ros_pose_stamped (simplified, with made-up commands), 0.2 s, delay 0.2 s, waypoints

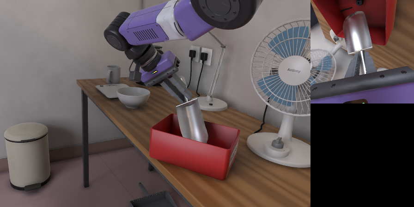R 518 390 155, 63 38 -68, -78 24 -58, 16. Camera 595 -349 370, -21 93 -31, 97 24 7
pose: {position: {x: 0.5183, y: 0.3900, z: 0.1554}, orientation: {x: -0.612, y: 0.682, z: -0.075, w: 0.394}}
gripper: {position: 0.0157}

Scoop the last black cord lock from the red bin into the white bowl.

pose: {position: {x: 0.5183, y: 0.3901, z: 0.1434}, orientation: {x: -0.613, y: 0.682, z: -0.074, w: 0.393}}
gripper: {position: 0.0000}
